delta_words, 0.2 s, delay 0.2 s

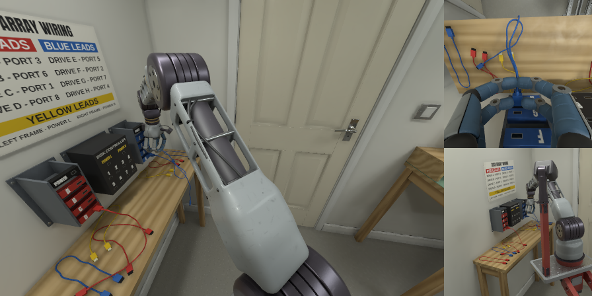R -322 410 666, -9 100 4, -17 2 -99, 0, tips 19 -7 132, 18 5 132, -18 12 130, -18 -15 131. Base. Camera 1414, 0 51 86, 100 0 0

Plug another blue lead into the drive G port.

R left 9 up 2 away 2 tipaway 1 tipleft 2t500516487i500476480m500478486r500525483 B500500500
